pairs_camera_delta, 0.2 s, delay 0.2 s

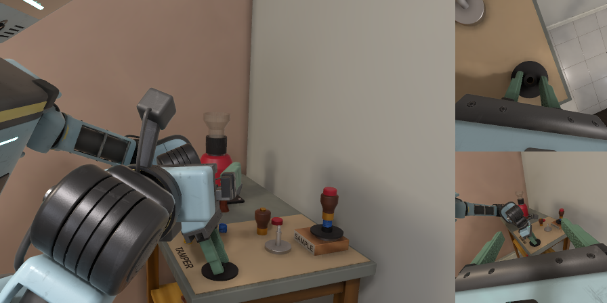R -51 27 492, 18 -13 98, 98 -4 -18, 110. L -16 219 812, 37 92 12, -22 21 -95, 32. Base. Camera 416, 2 -97 -22

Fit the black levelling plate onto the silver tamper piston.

L: position x=+1 y=-3 z=+0 grip=-15
